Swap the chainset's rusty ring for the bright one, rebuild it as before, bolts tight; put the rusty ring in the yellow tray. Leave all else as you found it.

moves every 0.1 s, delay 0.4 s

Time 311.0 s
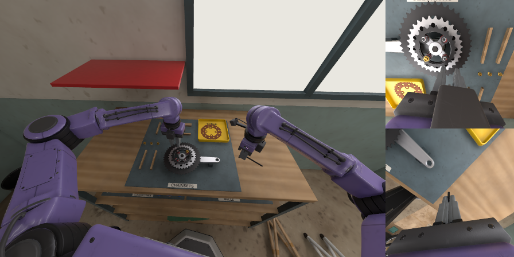C547 R554626324500600500564500577004e614589269 L477632346500600500401500513021e402572308 E513546

L469515516499437501500
L472516514500437500500
L476516513500437500500
L481516510500443500500e497500497
L487515507500453501500e499502499
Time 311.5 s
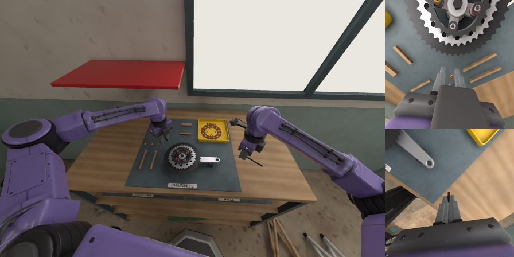C547 R554626324500600500564500577004e614589268 L460639355500600500442500418021e394572303 E513546

L493512504500468501500
L497506501500483500500
hold
hold
hold
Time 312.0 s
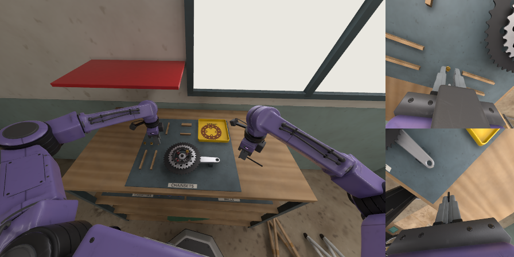C547 R554626324500600500564500577004e614589269 L451645360500600500525500403021e393572302 E513546

hold
L501505500
L500510500
L500511500
L500507500
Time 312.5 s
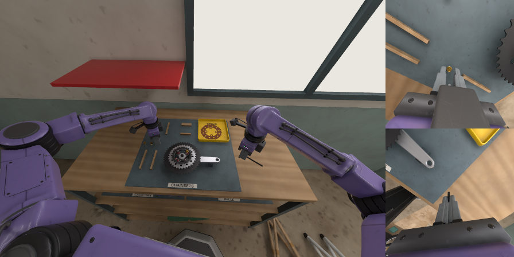C547 R554626324500600500564500577004e614589269 L450646360501600500534500406021e393572302 E513546

hold
hold
hold
L500500500500500500479
hold
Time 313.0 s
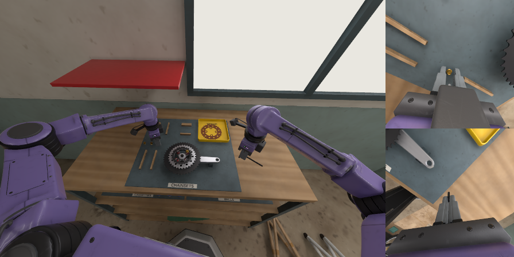C547 R554626324500600500564500577004e614589269 L450650360501600500534499406021e394573302 E513546

hold
L500500500
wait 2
L500495500
L500490500
L500485500500498500500
L502483498500493500500
L507479492500476500500
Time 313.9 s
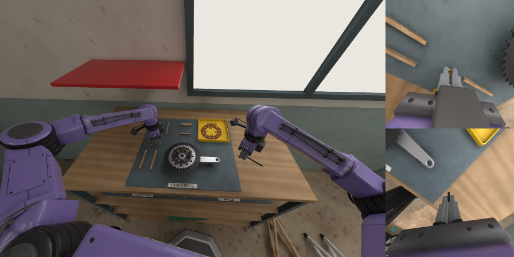C547 R554626324500600500564500577004e614589269 L450650360501600500534499406009e394572302 E513546

L514475484500457500500e500485497
L522472475499444501500e501482497
L529472468499439500500e504479498
L534474463499438500500e507476499
L537477460499438500500e510472499
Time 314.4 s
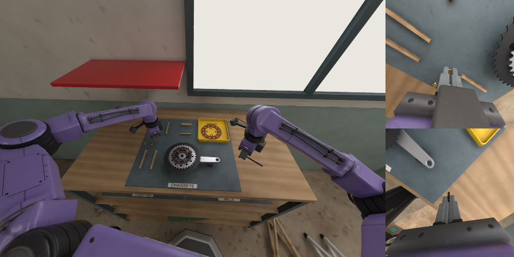C547 R554626324500600500564500577004e614589268 L452642359501600500550500413009e393568301 E513546

L537482459499438500500e515471501
L537488459499438500500e517470501
L534494462499440500500e520471502
L530499467499442500500e522473502
L523503474500446500500e521476501
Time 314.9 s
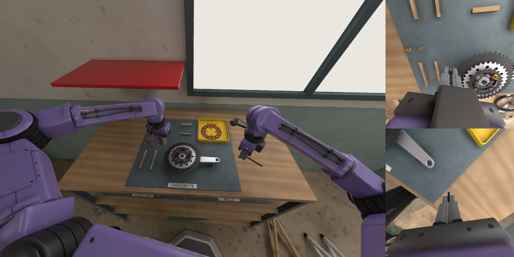C547 R554626324500600500564500577004e614589269 L465631344500600500599500488009e396557300 E513546

L517506482500452500500e518481500
L510509489500466499500
L505511495500481499500
L501509498
L500505499500498500500
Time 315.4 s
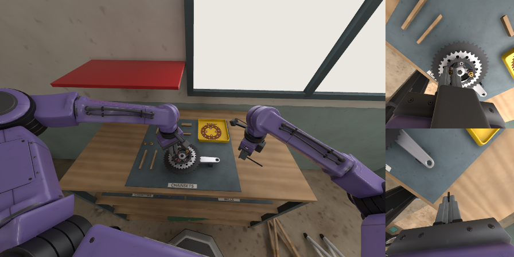C547 R554626324500600500564500577004e614589269 L479630329500600500572500570009e406546301 E513546

hold
hold
hold
hold
hold
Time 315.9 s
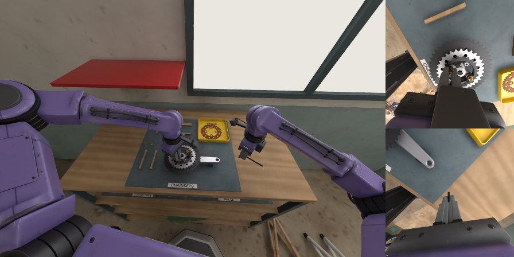C547 R554626324500600500564500577004e614589269 L481633327500600500553500585009e408545301 E513546

L500500501
L500501501
L500503501
L500504500
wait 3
L500501500
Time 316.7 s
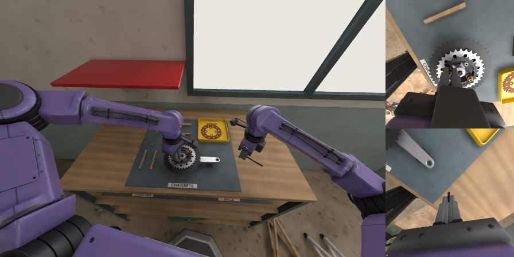C547 R554626324500600500564500577004e614589269 L481633327500600500553500585009e408545302 E513546

L500502500500504500500
L500502500500525500500e495510504
L500501500500548500500
L499500500500565500500e489522506
L499500500500571500500
L499500500500572500500e489522504
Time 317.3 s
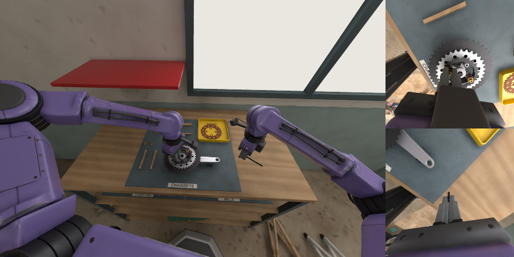C547 R554626324500600500564500577004e614589269 L481634327500600500556500583009e408546302 E513546

L499500500500572500500
L499500500500573500500e493521504
L499500501500573500500
L499500501500573500500e493520503
L499500501500572500500
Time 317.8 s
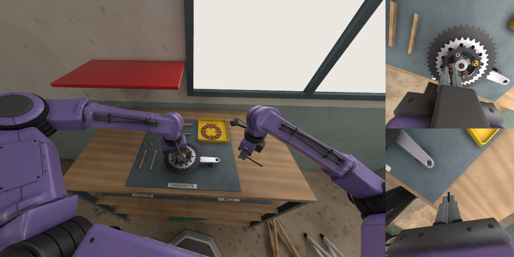C547 R554626324500600500564500577004e614589268 L480635327500600500600500498009e403555304 E513546

L499500501500572500500e495518502
L499500501500573500500
L499500501500573500500e495516501
L499500501501573499500
L499500501501572499500e498516501
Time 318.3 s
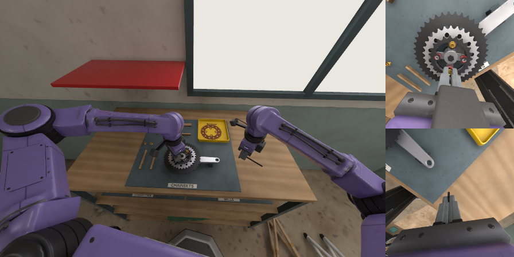C547 R554626324500600500564500577004e614589269 L480635327500600500541500409009e401564306 E513546

L499500501501572500500
L500500501501573500500e500517502
L500500501500573500500
L500500501500573500500
L500500501501572500500e500514501
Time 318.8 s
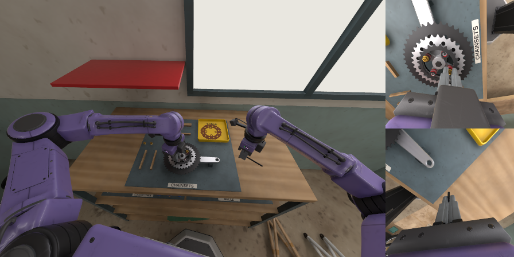C547 R554626324500600500564500577004e614589269 L481635327500600500436500424008e399570306 E513546

L500500501501573500500
L500500501500573500500e500516501
L500500501500573500500
L500500500500572499500
L500500500500573499500e499515499
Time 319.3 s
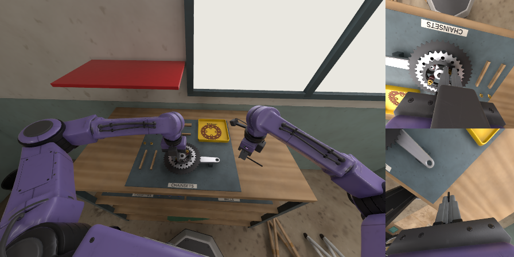C547 R554626324500600500564500577004e614589269 L481635327500600500403500525008e399577307 E513546

L500500500500569499500
L500500500500548500500
L500500501500524500500
hold
hold
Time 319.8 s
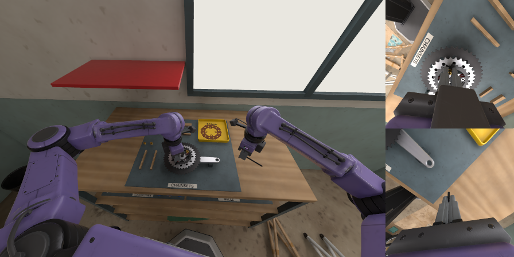C547 R554626324500600500564500577004e614589269 L481635327500600500481500598008e399583307 E513546

hold
L499500501501474500510e498497499
L499500501501449500507
L500500500500432500500
L500499499500428500500e501486500
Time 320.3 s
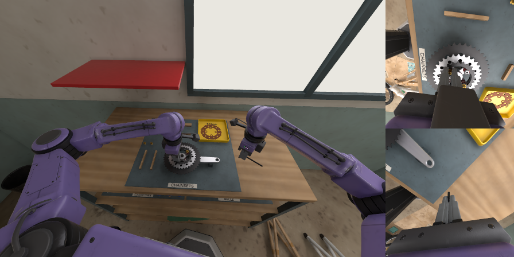C547 R554626324500600500564500577004e614589269 L481635327500600499513501599008e399584307 E513546

L500499499500427500500
L500499500500427500500
L500500500500427500500e501487500
L500500500500428500500
L500500500500428500500
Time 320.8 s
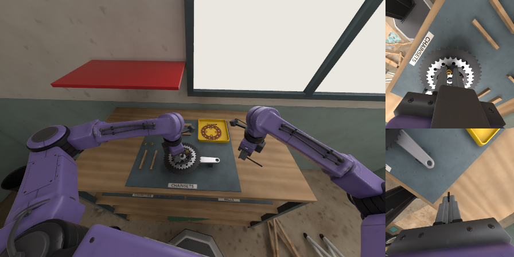C547 R554626324500600500564500577004e614589269 L481635327500600500436500577015e399579307 E513546

L500499500500427500500e500487499
L500499500500427500500
L500500499500427500500
L500500500500428500500e502486499
L500500500500428500500
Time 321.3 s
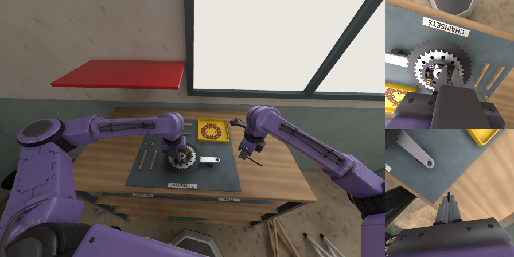C547 R554626324500600500564500577004e614589269 L481635327500600500403500476015e399572306 E513546

L500500500500427500500e503487499
L500500500500427500500
L500500499499427500500e503485498
L500499500500428500500
L500499500500427500500e505484498
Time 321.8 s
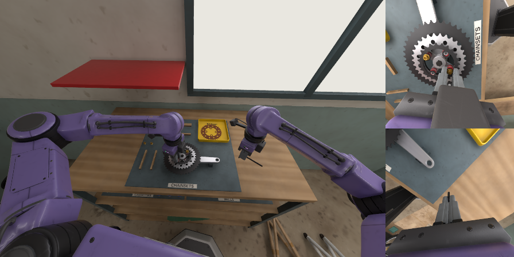C547 R554626324500600500564500577004e614589269 L481635327500600500480500402015e400566306 E513546

L500499500500427500500
L500500499500427499500e505484497
L500500500500428500500
L500500500500428500500e507482496
L500500500500427500500
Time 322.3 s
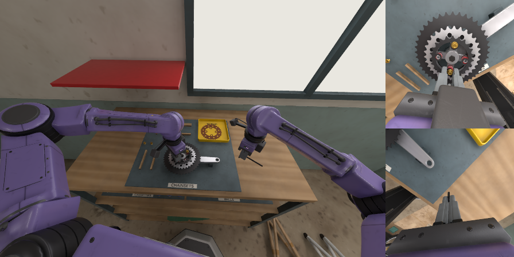C547 R554626324500600500564500577004e614589269 L481635327500600500580500440015e403558305 E513546

L500500500500427500500e509480495
L500499499500431500500
L500499500500452500500
L500500500500476500485
L500500500500494500500
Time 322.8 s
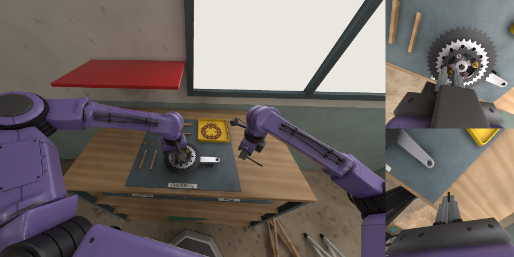C547 R554626324500600500564500577004e614589269 L481635327500600500589500546015e406549303 E513546

L500500500500505499500e496505501
L500500500500526500500
L500500500500548500500e490519505
L500500500500564500500
L500500500500571499500e489524505
